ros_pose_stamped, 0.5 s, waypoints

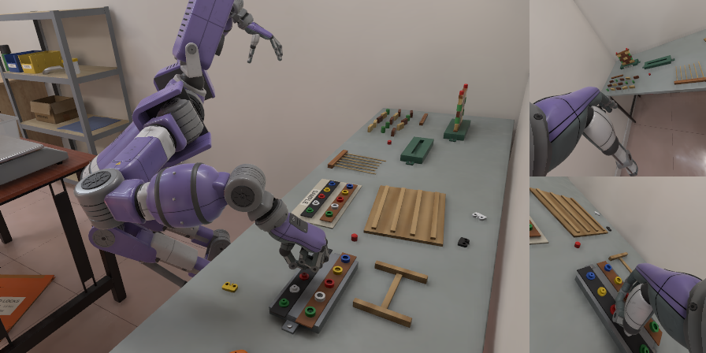R 335 -575 35, 0 0 -100, 97 -25 0, 0, tips 15 41 106, 19 50 107, 7 45 63, -10 44 56. L 391 349 309, 0 0 -100, -100 0 0, 96, tips 15 12 123, 21 -106 124, 4 -106 125, -13 -107 122. Camera 202 -1178 541, 9 90 -43, 99 -13 -6
right_pose: {position: {x: 0.3350, y: -0.5746, z: 0.0353}, orientation: {x: -0.790, y: -0.613, z: 0.000, w: 0.001}}
right_gripper: {position: 0.0000}
right_thumb: {thumb_x: 0.0153, thumb_y: 0.0410, thumb_z: 0.1060}
right_index: {index_x: 0.0193, index_y: 0.0504, index_z: 0.1074}
right_middle: {middle_x: 0.0066, middle_y: 0.0450, middle_z: 0.0629}
right_ring: {ring_x: -0.0102, ring_y: 0.0435, ring_z: 0.0561}
left_pose: {position: {x: 0.3906, y: 0.3491, z: 0.3094}, orientation: {x: -0.707, y: 0.707, z: 0.000, w: 0.000}}
left_gripper: {position: 0.0960}
left_thumb: {thumb_x: 0.0150, thumb_y: 0.0120, thumb_z: 0.1231}
left_index: {index_x: 0.0211, index_y: -0.1057, index_z: 0.1242}
left_middle: {middle_x: 0.0040, middle_y: -0.1062, middle_z: 0.1253}
left_ring: {ring_x: -0.0125, ring_y: -0.1069, ring_z: 0.1215}

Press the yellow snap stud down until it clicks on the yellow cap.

right_pose: {position: {x: 0.3577, y: -0.5463, z: 0.0298}, orientation: {x: -0.790, y: -0.613, z: 0.000, w: 0.001}}
right_thumb: {thumb_x: 0.0173, thumb_y: 0.0420, thumb_z: 0.1050}
right_index: {index_x: 0.0202, index_y: 0.0499, index_z: 0.1065}
right_middle: {middle_x: 0.0066, middle_y: 0.0442, middle_z: 0.0660}
right_ring: {ring_x: -0.0101, ring_y: 0.0417, ring_z: 0.0583}
left_pose: {position: {x: 0.3908, y: 0.3490, z: 0.3091}, orientation: {x: -0.707, y: 0.707, z: 0.000, w: 0.000}}
